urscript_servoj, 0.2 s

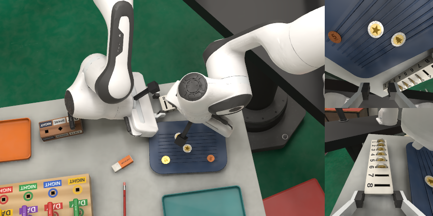R joints 17 55 11 79 34 88 39, 539 24 22, -76 38 -53, 44 90 0, 49. L joints -28 19 51 137 -13 40 46, 488 156 64, -17 -4 -98, 24 -97 0, 31. Camera 938 588 1465, -25 -34 -90, -75 66 -4
servoj([0.3023, 0.9513, 0.1979, 1.3856, 0.5952, 1.5354, 0.6773]) # right
rq_move(98) # right
servoj([-0.4947, 0.3294, 0.8852, 2.3831, -0.2274, 0.7058, 0.8110]) # left
rq_move(157) # left

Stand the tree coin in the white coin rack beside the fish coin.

servoj([0.3031, 0.9521, 0.1976, 1.3860, 0.5942, 1.5324, 0.6763]) # right
rq_move(123) # right
servoj([-0.5203, 0.3709, 0.8701, 2.3250, -0.1452, 0.7807, 0.8416]) # left
